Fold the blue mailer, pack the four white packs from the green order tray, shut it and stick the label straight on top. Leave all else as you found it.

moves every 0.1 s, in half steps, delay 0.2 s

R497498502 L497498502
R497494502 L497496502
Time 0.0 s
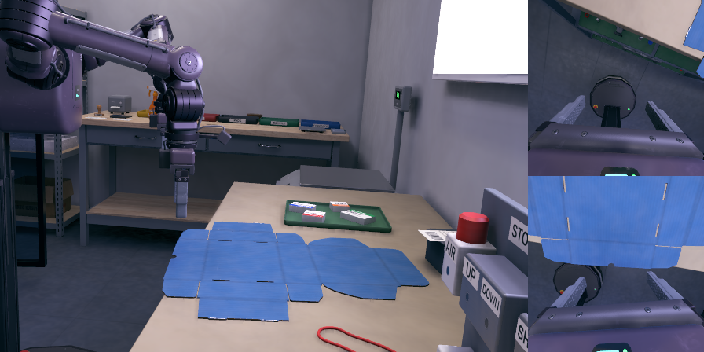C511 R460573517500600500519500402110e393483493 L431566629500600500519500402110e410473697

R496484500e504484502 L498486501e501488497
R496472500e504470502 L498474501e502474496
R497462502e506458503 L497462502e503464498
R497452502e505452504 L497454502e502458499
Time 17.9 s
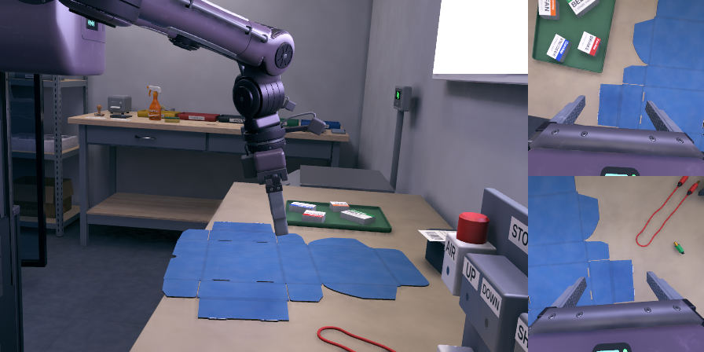C511 R510563467522598501504500400110e451476409 L505563578523597501504500400110e443475632

hold
hold
R496520500500500500460 L498522500500500500460
R496546500500500500460 L498546500500500500460
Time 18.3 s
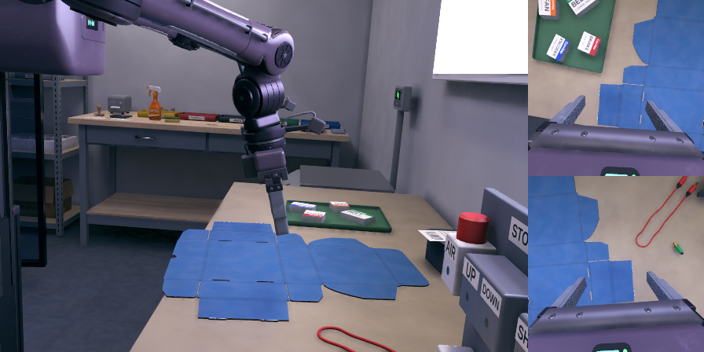C511 R510563467522597501504500400110e451476409 L505562578523597501504500400110e443475632

R498568502500500500460 L498566500500500500460
R498580500 L498580500
R496586500 L498586500500500498460
R496582500500498498500e508532523 L498584500500500498460
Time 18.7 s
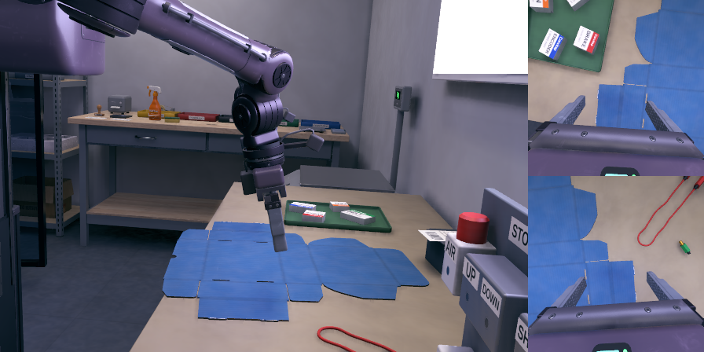C511 R510572467522598501504500400110e451480410 L505572578522598501504500400104e444479631

R496566500 L498566500500500500460
R496546500 L498546500500500500460e509516485
R496524500 L496522500500500498460
R498504500500500500460 L498504500500500498467
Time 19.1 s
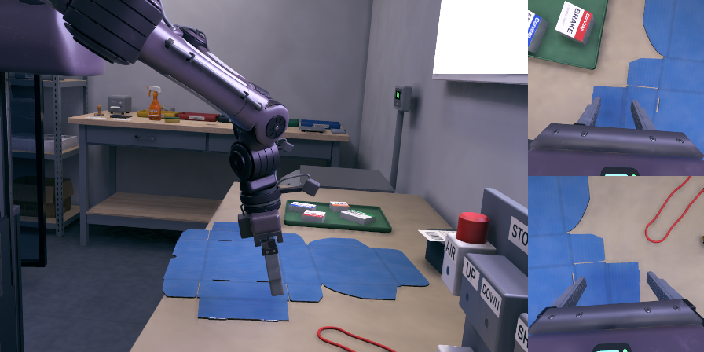C511 R510590467522597501504500400109e452487414 L505590578522598501504500400047e445487627

R496498500500500500460
R498498500500500500460
R498498498500500500460
R498498500500500500460
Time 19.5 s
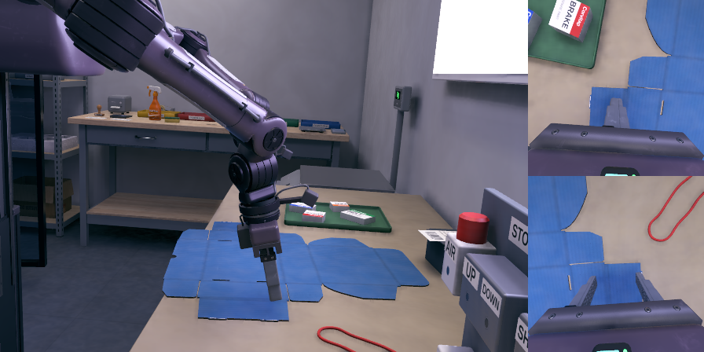C511 R509593467522597501504500400070e452488415 L505593578522597501504501400000e445488626

R498498500500500500460
R498498500500500500466
hold
hold
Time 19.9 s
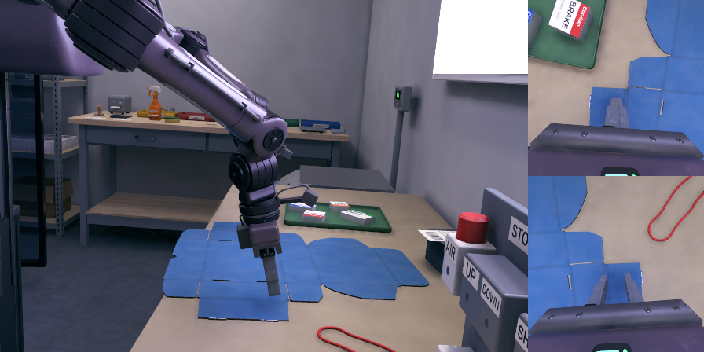C511 R509593467522597501505500400030e452488415 L505593578522597501504500400000e445488626

hold
hold
R496498500
hold
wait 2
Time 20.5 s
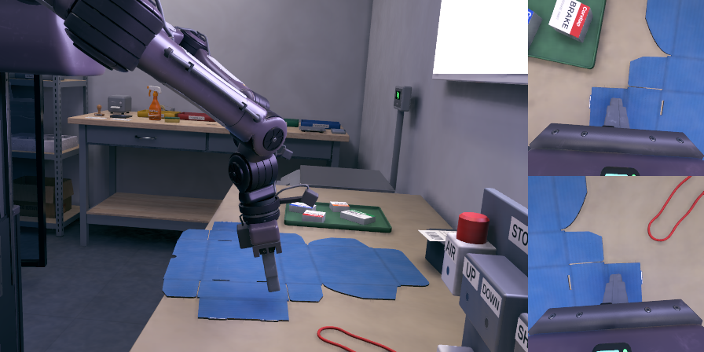C511 R509593467522598501504500400000e452488415 L505593578523597501504500400000e445488626

R498516502 L498518500
R500534502500502498500 L498534500498500500500
R500536502 L498534500
R500526502500500500500 L500526500
R498512500 L498514500
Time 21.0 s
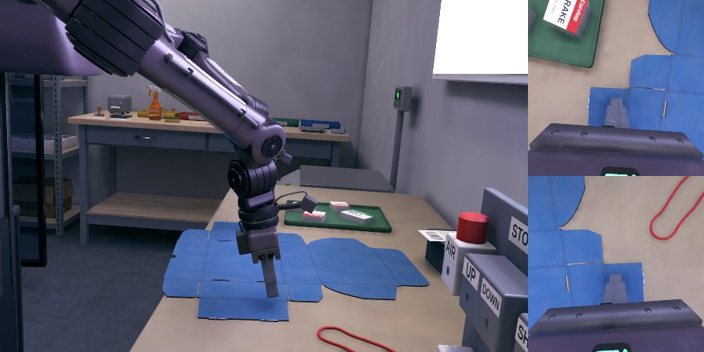C511 R509597467523597501504500400000e452490416 L505597578522597501504500400000e446490625

hold
hold
R502496498500500502500 L503494488500502498500
R508488499500500504500 L510486475
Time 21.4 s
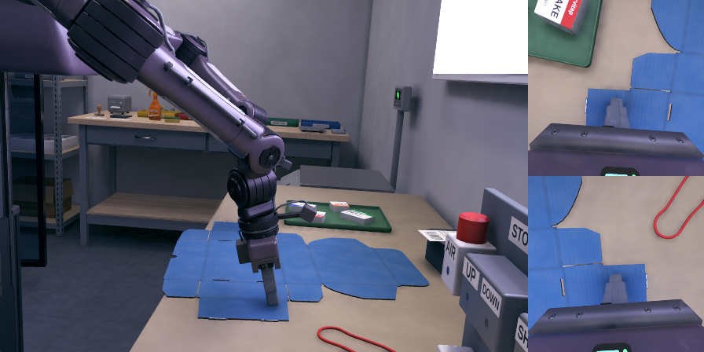C511 R509600467523597501504500400000e453492417 L505600578523597500504500400000e446491624

R526484502499500510500 L522482445500500498500
R540486505499500516500 L530484424e544508443
R548492508499500516500 L537490412e550510427
R548500508501500514500 L539496411e546514419
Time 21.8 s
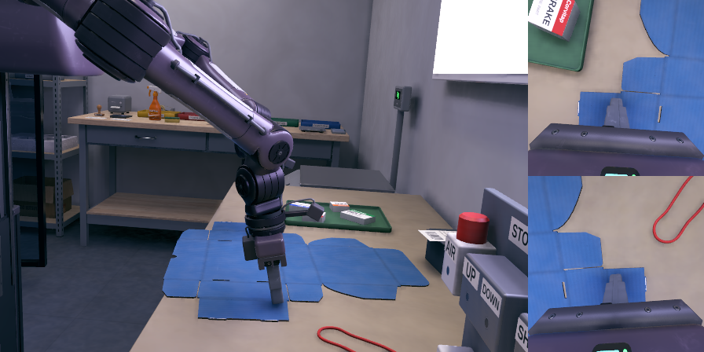C511 R512598467518598500504500400000e455491420 L508598572524597500503499400000e448492621

R532508504499500512500 L537500412
R516512503499500508500 L532504422
R504514502 L520512445
R498512504 L508520471
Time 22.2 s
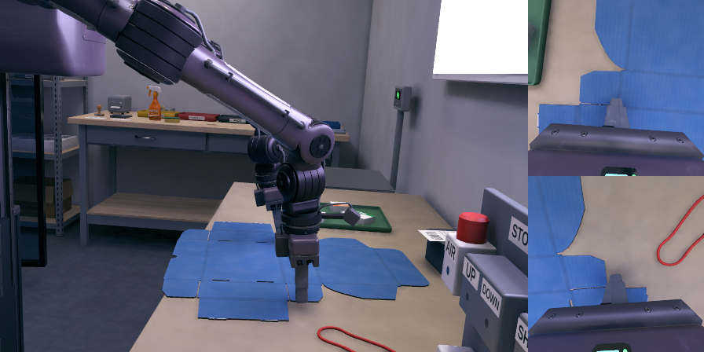C511 R523599468507600500504500400000e463492433 L517598552524597501503500400000e458495604

R495506514 L501516488
R494504526 L498510498
R496504532 L498512500
R498504532
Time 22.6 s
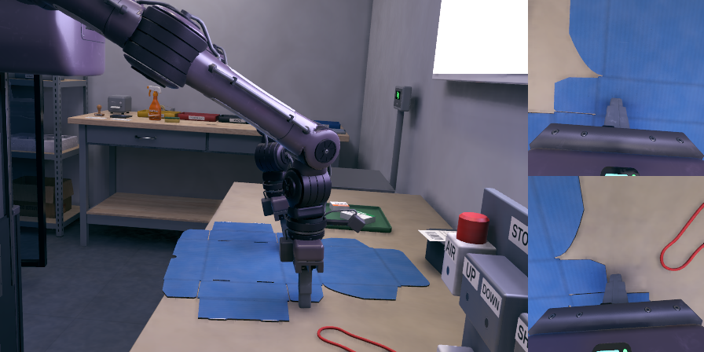C511 R523601469506600500504500400000e464493437 L521600544524597501504500400000e461497595

R498502528
R498498526504500500500
R498490526e506492506
R498480526
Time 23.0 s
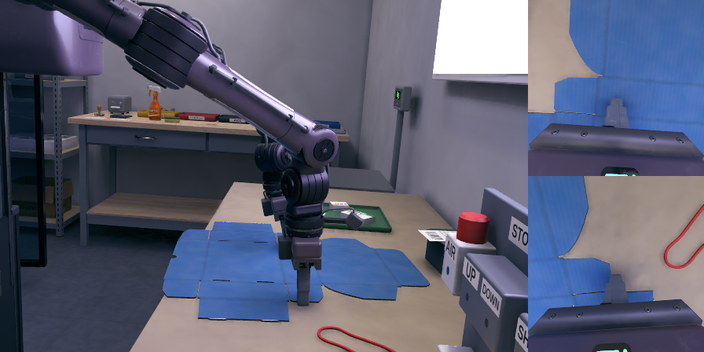C511 R523601471506600498503498400000e464494440 L521600544524597502504501400000e461497594

R498468524
R497464520
R498462522
R499468518
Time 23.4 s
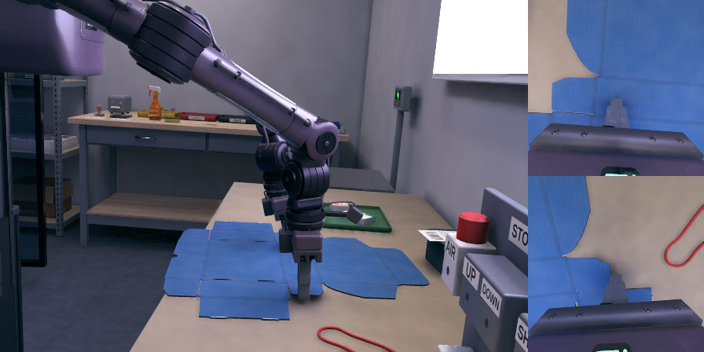C511 R523598472506600498503498400000e465491438 L521600544524597501504501400000e461497594

R498490494
R500514470
R500538472
R499552490
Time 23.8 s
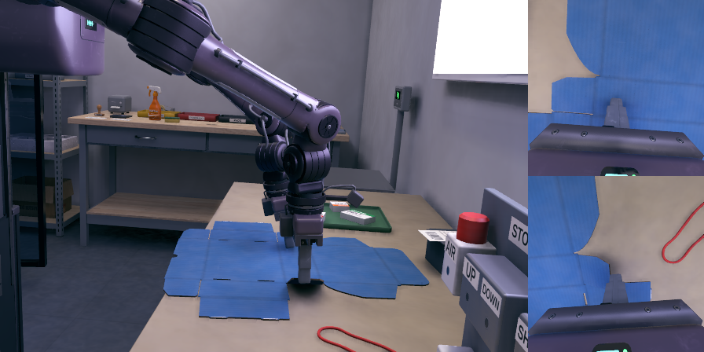C511 R523592474506600499504499400000e465489436 L521600544524597501504500400000e461497594

R497534508
R497506518
R499484516500500496500
R499472512501500492500
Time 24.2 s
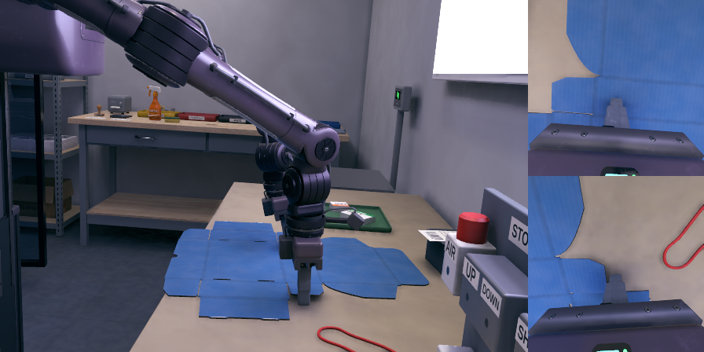C511 R523601471505600500504500400000e464493438 L521600544524597501504500400000e461497594

R499464516501500490500
R498462522501500490500e501480482
R498462530503500492500
R497464540503500492500
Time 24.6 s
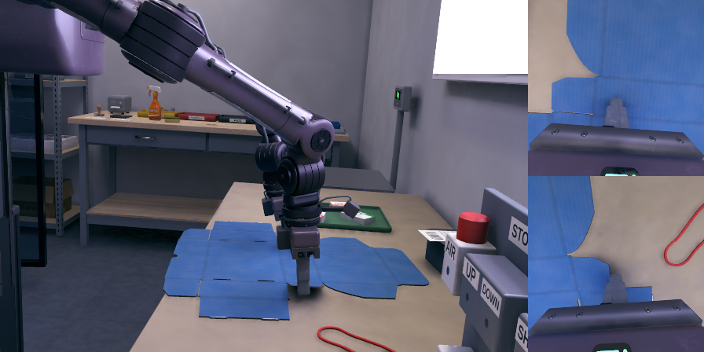C511 R523596473510599500503499400000e463491434 L521600544524597501504500400000e461497594

R496470548501500490500
R496480554501498490500
R496490558503498492500
R498496554503500492500
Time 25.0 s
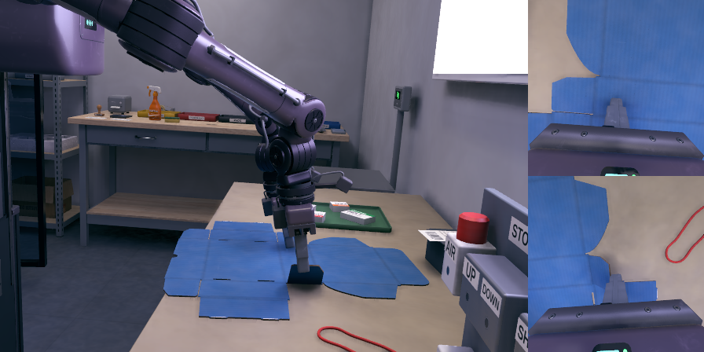C511 R523587480517598500503499400000e464488431 L521600544524597502504501400000e461497594

R499506546501500492500
R497516540501500492500
R495522538500500494500
R497526538
